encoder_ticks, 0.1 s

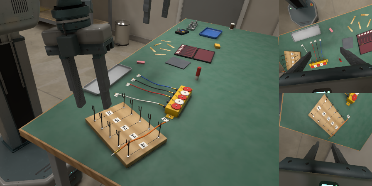R joints 104 26 -101 87 -88 79 -51, 720 -125 1051, 21 1 -98, 91 36 20, 55. L joints 110 60 -94 105 103 -100 46, 557 376 1121, 0 0 -100, 0 100 0, 128. Torso joints 717. Camera 1014 -377 1344, -46 68 -57, 80 60 7
3234,2346,894,3034,1052,2944,1466,55,3301,2725,980,3243,3225,909,2576,128,717

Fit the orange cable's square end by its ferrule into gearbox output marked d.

3217,2319,878,3019,1013,2927,1628,48,3301,2727,980,3242,3224,908,2574,128,717
